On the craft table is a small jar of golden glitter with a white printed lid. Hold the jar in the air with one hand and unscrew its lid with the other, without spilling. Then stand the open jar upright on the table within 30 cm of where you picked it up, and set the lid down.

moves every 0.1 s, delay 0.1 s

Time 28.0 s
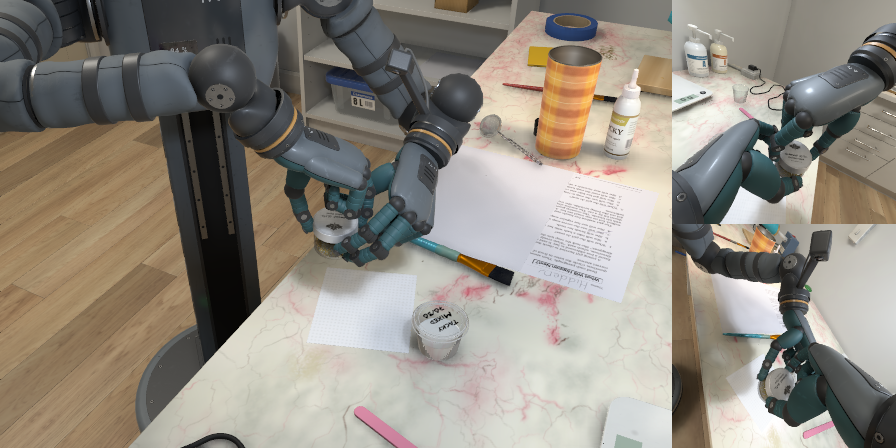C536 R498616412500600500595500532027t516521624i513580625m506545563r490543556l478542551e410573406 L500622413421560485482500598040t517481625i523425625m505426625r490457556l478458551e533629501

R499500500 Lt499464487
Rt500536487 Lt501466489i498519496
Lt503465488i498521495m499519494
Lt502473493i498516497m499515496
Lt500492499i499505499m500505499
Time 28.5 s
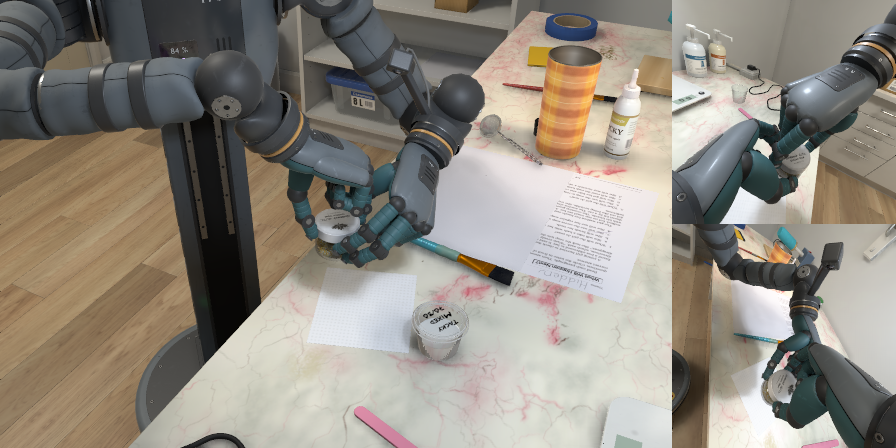C536 R498616413500600501593500538027t510520624i513580625m506545563r490543556l478542551e411574406 L501622413421560486483500598041t514480624i524424626m506424626r490457556l478458551e533629501

Rt504536487 Lt500501500i500499500m500499500
Lt500501500i500499500
Lt500501500i500499500m500498500
Lt500502500i500499500m501498500
Rt505537487 Lt500506500i500497500m500496500r500501502l500501501
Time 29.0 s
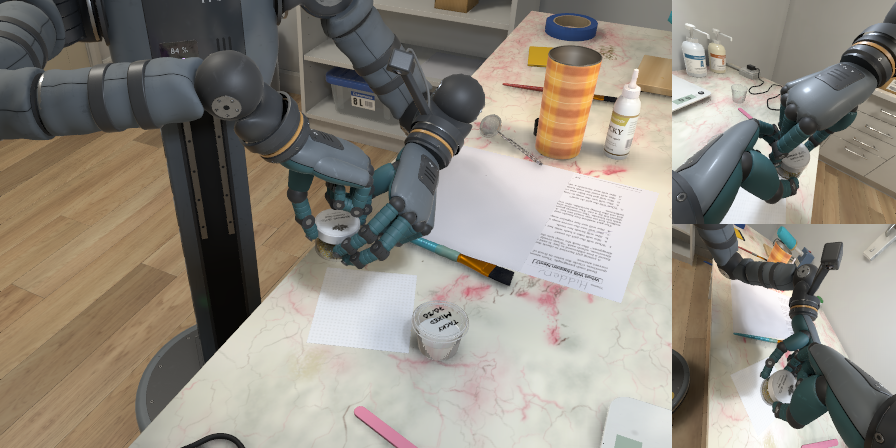C536 R498616413500600500593500537027t510520624i513579625m506545563r490543556l478542551e411574406 L500622413421560486483500599047t514482624i524420626m506421626r490457556l478458551e533629501

Lt501504500i500497500r500500504l500502504
Lt501502500m500498499r500501504l501503504
Lt501499500i500499499m500500499r500502507l501501505
Li500500499
Rt506537487i507456485 L498500500i500501500m500501500r500501505l500500503
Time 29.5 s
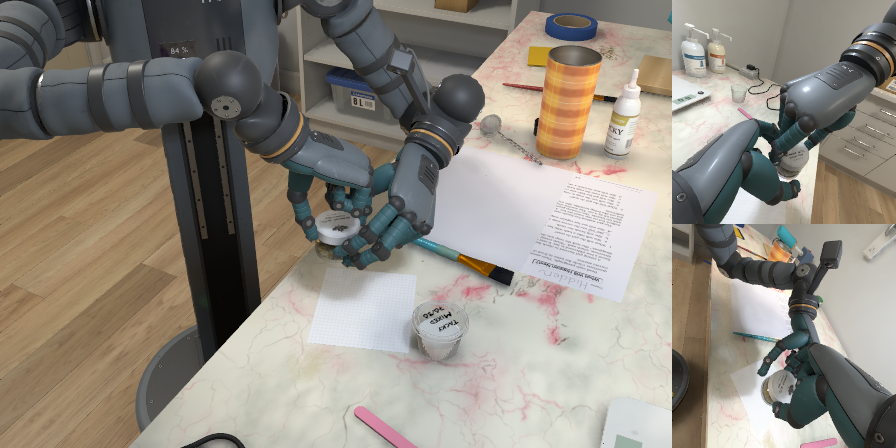C536 R498616412500600500593500537027t510520624i513579625m506545563r490543556l478542551e411574406 L500622413421560486483500599053t515485624i524417625m507418625r490460564l479461557e533629501

L496500500r500500502
L496499500i500502500l500500502
Rt509540485i503454482 L496499500i500503500m500502500
Rt511541485i501454482 Li500503500m500503500
hold
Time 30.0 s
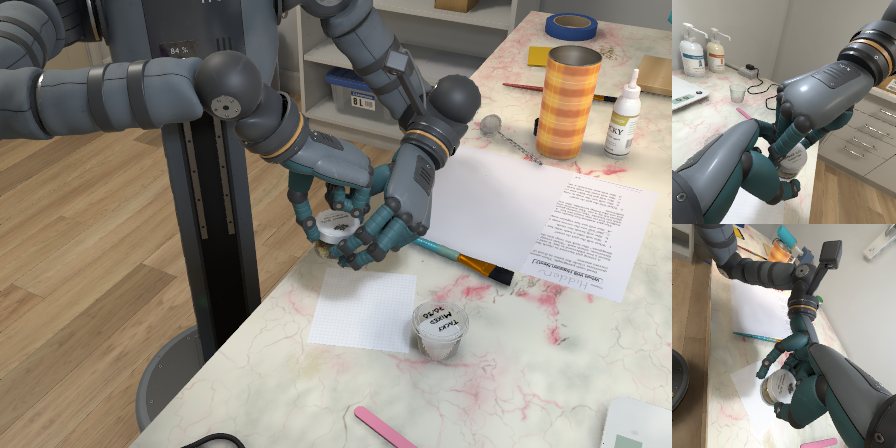C536 R498616412500600500593500537027t509520624i517579625m506545563r490543556l478542551e411574406 L499622413421560486483500599050t515485624i524420625m507420625r490460566l478461559e533629500

Rt511541484i504453482
hold
Lt500497500i500503500m500503500
Lt500496500i500505500m500505500
Lt500496500i500505500
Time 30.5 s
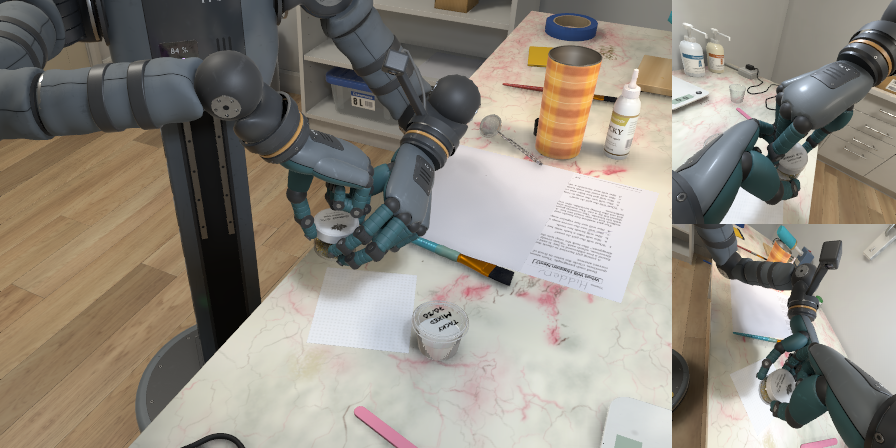C536 R498616412500600500593500537027t514520624i517579625m506545563r490543556l478542551e411574406 L499622413421560486483500599046t515484624i524423625m507423625r490460566l478461559e533629500

Rt508542483 Lt500499500i499501500m500501500
Lt502478495i498510498m499509497r500500499l501500499
Lt504459486i498520495m499518493r500500497l501500497
Rt506543483i505452481 Lt506449477i498526492m499525490
Lt506451479r500500497
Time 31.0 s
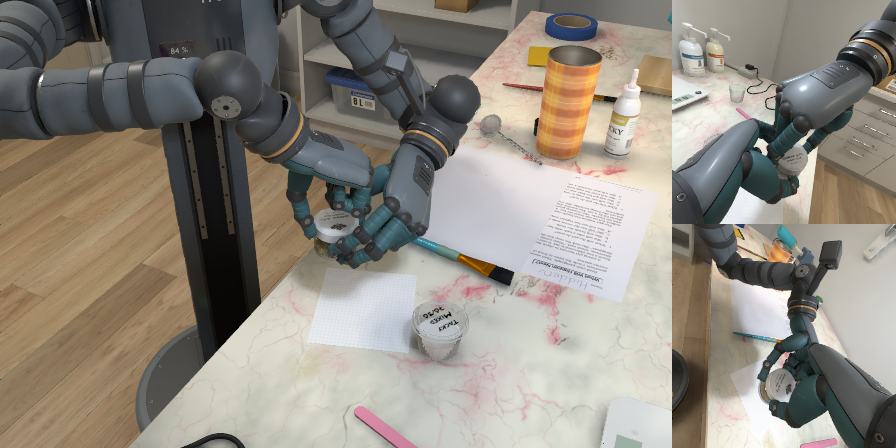C536 R498616412500600500593500537027t515520624i516579625m506545563r490543556l478542551e411574406 L499622413421560487483500599041t515481624i524425625m506424625r490460563l479461557e533629500

Lt506451478i497527492m499526490r500500497l500500498
Rt505542483i506454483 Lt506454481i497525493m499525491l501500498
R498499500500497500500t505540485i506456485 Lt505461486i497521495m499520494r500500497l501499498
R499499500500487500500t505539486i506457486e509501501 Lt504468490i498517496m499516495r500500497l500499498
R499500500500477500500 Lt502476494i499512498m499512497l500500498
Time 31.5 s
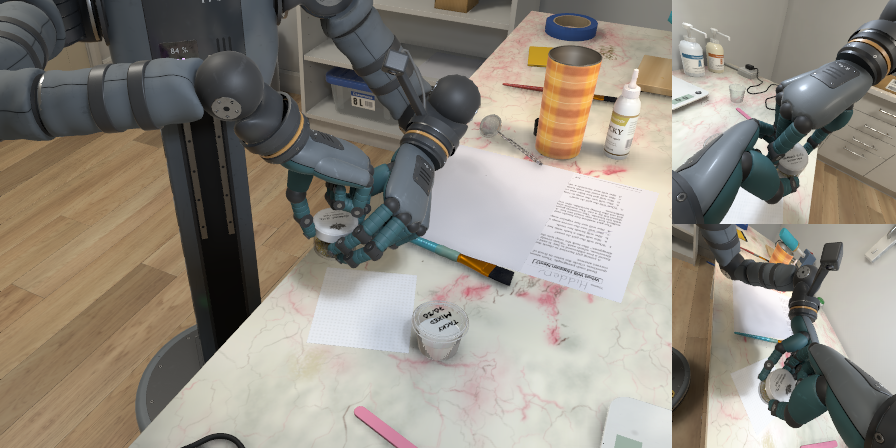C536 R498616412500600500589500545027t518520624i515579625m506545563r490543556l478542551e413574407 L499622413421560486483500599041t516481624i523425625m507425625r490460559l479460554e533629500

R499500500500472500500 Lt500481496i500510499m499509498r500499497l500500498
R499500500500471500500t500537487i507459487 Lt499485497i500508499m500508499l500499498
R499499501500471500500t498535488i507460488 Lt499485497m500507499
R499499501500473500500t497534488i506461488 Lt500480496i499510499m500510498r499498499
R498499501500484500500t498533489 Lt501471492i498514497m499514496
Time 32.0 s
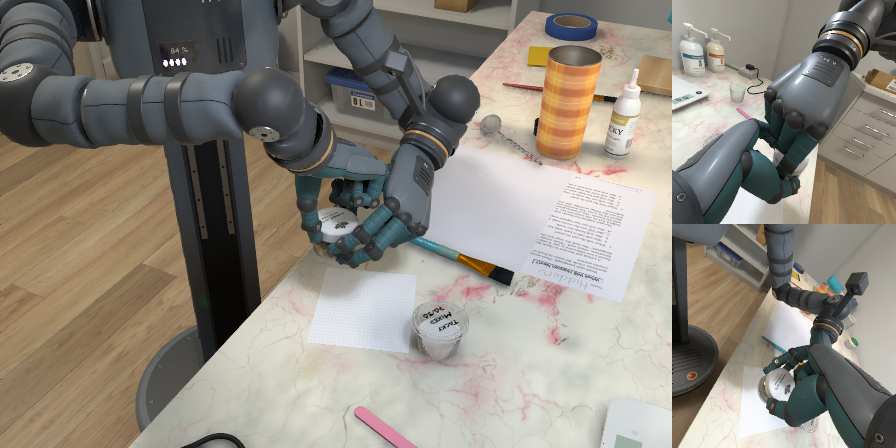C536 R498616412500600501554500584027t517520624i516579625m506545563r490543556l478542551e427576410 L499622413421560486483500599043t516482624i524425625m507425625r490459556l478459551e533629500

R498499501499494499500t501537486i505456485 L499499501t502465489i498517496m499517494
Rt500536487i507459487 Lt503464489i498518496m499518494
Rt500535488i507460488 Lt503464488
hold
R498500502500500501500t501538486i502456484 Lt501466490i499517496m499516495
